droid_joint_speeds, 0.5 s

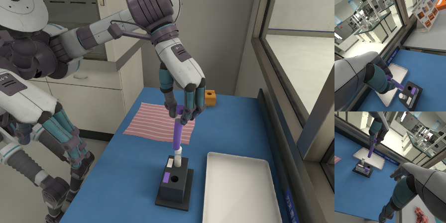R joints 143 75 -70 129 86 -93 53, 582 -314 1107, 0 0 -100, 100 0 0, 119, tips 21 -14 152, 34 130 154, 9 130 155. L joints 149 20 -88 89 84 -74 49, 796 -124 1114, -2 0 -100, -92 40 1, 10, tips 23 -41 154, 25 -75 156, 5 -68 156. Torso joints 272. Base. Camera 913 -521 1411, -29 77 -57, 94 35 0

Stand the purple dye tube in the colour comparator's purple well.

[0.00, 0.00, 0.00, 0.00, 0.00, 0.00, 0.00, 0.00, 0.000, 0.000, 0.000, 0.000, 0.000, 0.000, 0.000, 0.000, 0.000, -0.13, -0.03, -0.08, 0.09, -0.17, 0.12, 0.13, 1.00, 0.000, 0.000, 0.000, 0.000, 0.000, 0.000, 0.000, 0.000, 0.000, -0.001, 0.000, 0.000, 0.000]
